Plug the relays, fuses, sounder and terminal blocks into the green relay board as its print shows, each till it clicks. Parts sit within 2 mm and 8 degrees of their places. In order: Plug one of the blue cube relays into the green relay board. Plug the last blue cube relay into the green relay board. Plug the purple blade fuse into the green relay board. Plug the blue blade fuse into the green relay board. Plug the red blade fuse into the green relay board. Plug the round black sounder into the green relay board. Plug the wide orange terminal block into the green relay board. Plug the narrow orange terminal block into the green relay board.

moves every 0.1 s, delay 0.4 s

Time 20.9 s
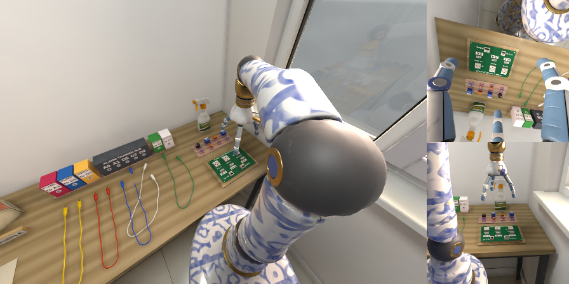C546 R526599355500600500404500472142t500418647i571541647m429541647e528531274

hold
R500501501500503500500t500506500i495497500m505497500
R498502501500507500500t500512500i490494500m510494500
R497503503500511500500i490494500m510494500
R495505504500513500500t500509499i491495499m509495499
R493508506500514500500t500506500i491495500m509495500
R491510507500515500500t500506500i490495500m510495500
R489512509500516500500t500506500i490494500m510494500
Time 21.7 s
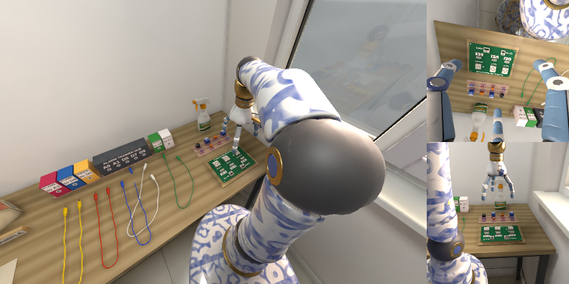C546 R525600355500600500402500478131t500427647i564537647m436537647e528531274

R487515511500517500500t500507500i490494500m510494500
R485517513500518500500t500507500i490494500m510494500
R483518514500518500500t500508500i491495500m509495500
R482519515501518501500t500508500i496498500m504498500
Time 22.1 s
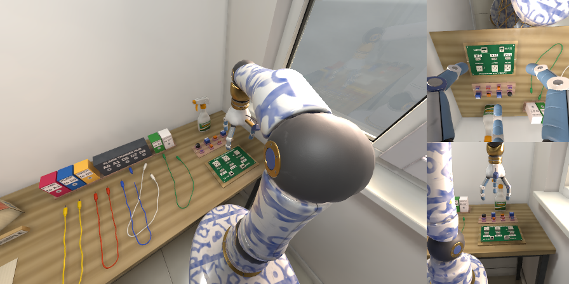C546 R522603358500600500400500499108t500435647i553531647m447531647e529531277

R482520515501519501500t500509500i496498500m504498500
R483521514500519500500t500509500i498499500m502499500
R482520515500519500500t500501500i494496499m506496499
R483519514500518500500t500509498i484490496m516490496
